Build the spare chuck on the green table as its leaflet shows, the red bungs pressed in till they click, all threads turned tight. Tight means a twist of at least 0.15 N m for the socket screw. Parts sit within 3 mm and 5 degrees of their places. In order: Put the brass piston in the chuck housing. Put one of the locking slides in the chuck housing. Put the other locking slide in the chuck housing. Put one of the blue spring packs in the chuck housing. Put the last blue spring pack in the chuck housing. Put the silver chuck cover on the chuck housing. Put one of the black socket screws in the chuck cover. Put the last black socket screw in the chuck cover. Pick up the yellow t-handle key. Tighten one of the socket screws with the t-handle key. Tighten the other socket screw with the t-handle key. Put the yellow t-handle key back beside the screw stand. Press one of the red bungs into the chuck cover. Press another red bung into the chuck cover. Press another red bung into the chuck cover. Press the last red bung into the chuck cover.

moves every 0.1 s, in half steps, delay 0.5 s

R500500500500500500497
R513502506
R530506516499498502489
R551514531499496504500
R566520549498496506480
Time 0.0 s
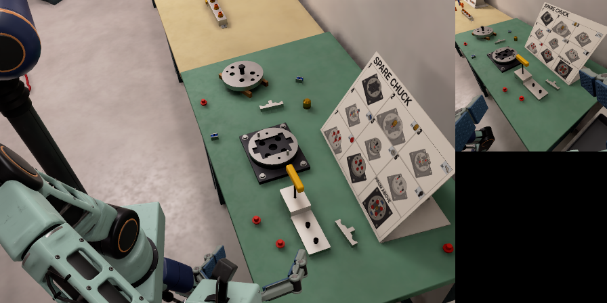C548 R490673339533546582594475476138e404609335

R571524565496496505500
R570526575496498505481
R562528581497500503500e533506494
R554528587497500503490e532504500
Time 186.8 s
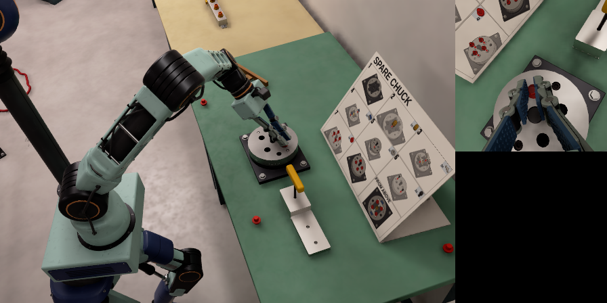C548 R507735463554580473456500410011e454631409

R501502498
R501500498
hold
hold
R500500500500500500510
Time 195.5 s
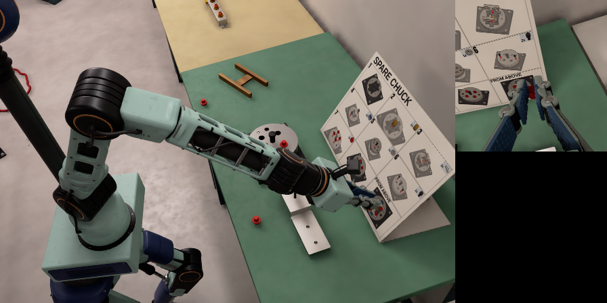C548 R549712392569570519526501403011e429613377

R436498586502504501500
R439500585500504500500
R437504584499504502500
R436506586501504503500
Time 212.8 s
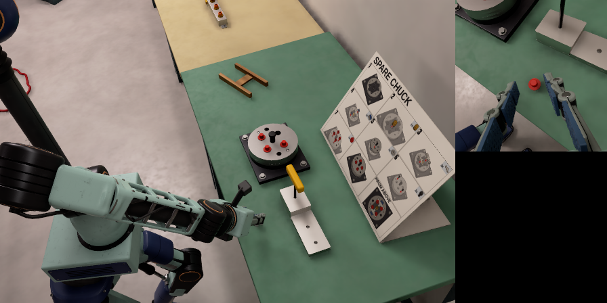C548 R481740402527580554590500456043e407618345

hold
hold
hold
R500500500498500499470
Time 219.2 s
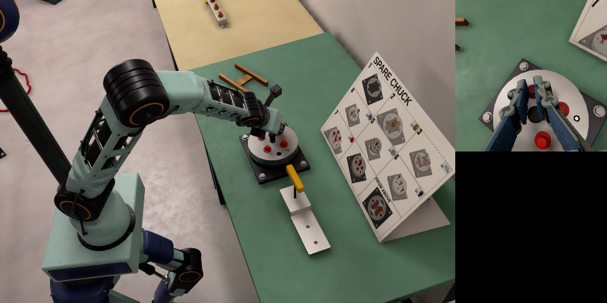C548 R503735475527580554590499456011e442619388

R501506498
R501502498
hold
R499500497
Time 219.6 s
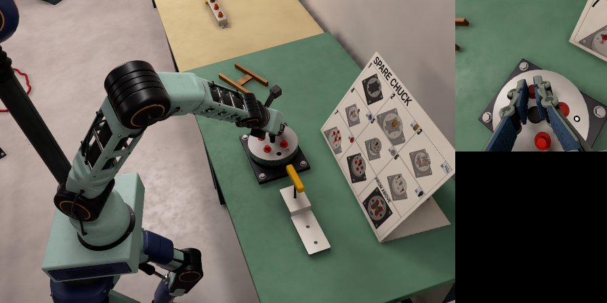C548 R503736475528580554590499456011e443620388

hold
hold
R501500498499500502510
hold
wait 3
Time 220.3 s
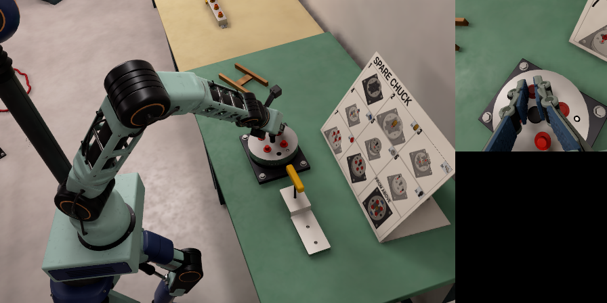C548 R503736475527580554590499456011e442619388

R500498500
hold
hold
hold
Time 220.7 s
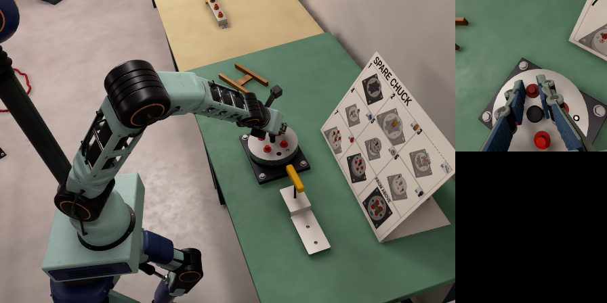C548 R503736474527580554590500456021e442619388

R499482502
R498460499500500500540
R497434497500500500540
R497416495500500500540
R496408492500500500540
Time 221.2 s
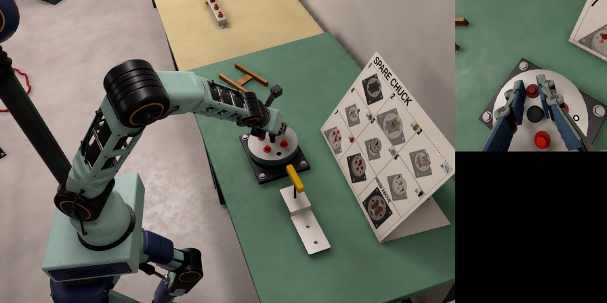C548 R503735474527580554590500456021e442619388

R492416491
R495434490
R497456495
R501480498
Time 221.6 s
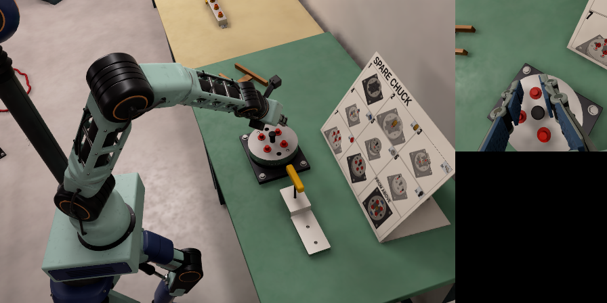C548 R503727474527580554589500455029e436615388

hold
R500500500
hold
hold
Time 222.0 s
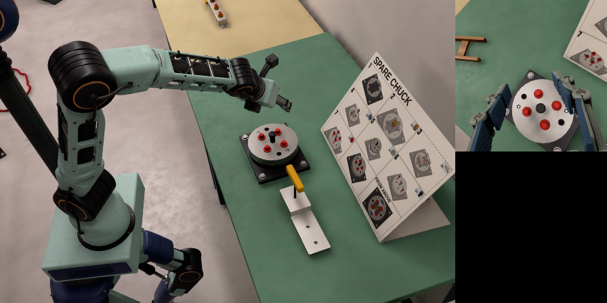C548 R502709472527580553589500455069e422608389

hold
hold
hold
hold
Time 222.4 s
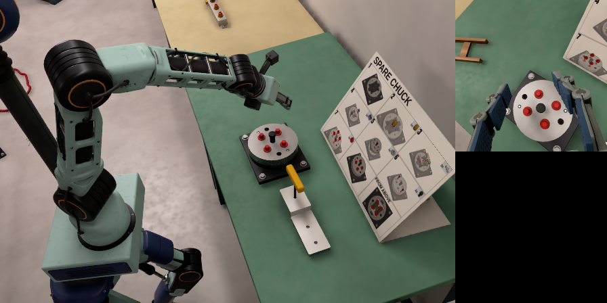C548 R502706472527580554589500455069e420608389

hold
hold
hold
hold
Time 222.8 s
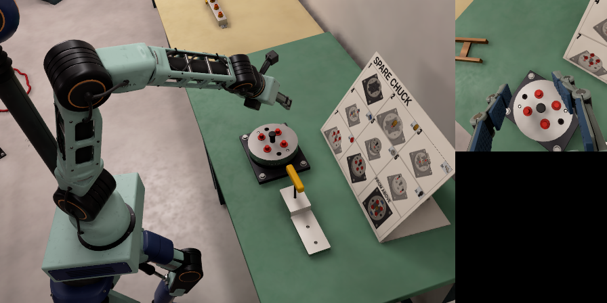C548 R502706472527580554589500455069e420608389

done
